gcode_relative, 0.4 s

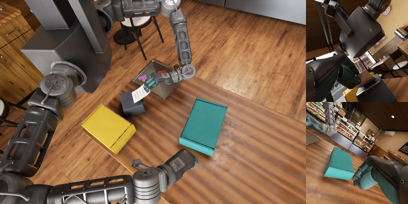R 487 -363 167, 19 19 -96, 64 72 27, 0, tips 14 42 123, 22 51 125, 4 50 125, -12 51 122. L 260 0 126, -70 -36 -61, 55 27 -79, 0, tips 15 -41 123, 21 -53 124, 4 -54 125, -12 -51 121. Base. Camera 497 -547 839, -22 53 -82, 97 18 -14

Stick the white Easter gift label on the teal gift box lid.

T2 G91 G1 X14.2 Y6.7 Z46.4
